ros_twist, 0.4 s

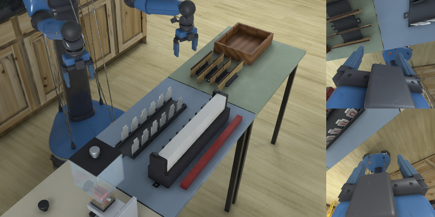R 566 -169 282, 0 0 -100, 0 -100 0, 94. L 501 396 202, 0 0 -100, 0 -100 0, 94. Base. Camera 1808 -528 1202, -65 39 -65, 52 86 0

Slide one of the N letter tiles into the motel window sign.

right_twist: {linear: {x: 0.001, y: 0.000, z: -0.001}, angular: {x: 0.00, y: 0.00, z: 0.00}}
right_gripper: {position: 0.094}
left_twist: {linear: {x: 0.001, y: 0.000, z: -0.001}, angular: {x: 0.00, y: 0.00, z: 0.00}}
left_gripper: {position: 0.094}
cmd_vel: {linear: {x: 0.005, y: -0.001}, angular: {z: 0.032}}
